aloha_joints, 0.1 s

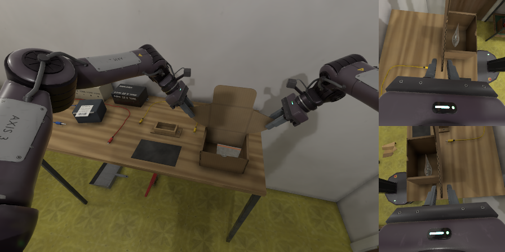R joints 100 25 -116 44 -62 55 -148, 664 -171 172, 0 59 -81, 100 0 -1, 26. L joints 104 25 -125 54 -40 57 -127, 664 127 172, 0 -61 -79, -100 0 0, 26. Torso joints 742. Base. Head 13 44. Camera 138 18 617, 70 16 -70, 22 -97 0
[1.817, 0.435, -2.181, 0.948, -0.698, 0.987, -2.225, 0.23, 1.746, 0.428, -2.032, 0.762, -1.075, 0.968, -2.590, 0.23, 0.742, 0.000, 0.000, 0.000, 0.225, 0.769]

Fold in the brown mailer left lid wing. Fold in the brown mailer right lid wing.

[1.811, 0.434, -2.176, 0.951, -0.694, 0.976, -2.222, 0.23, 1.741, 0.432, -2.022, 0.771, -1.071, 0.956, -2.585, 0.23, 0.742, 0.000, 0.000, 0.000, 0.225, 0.769]
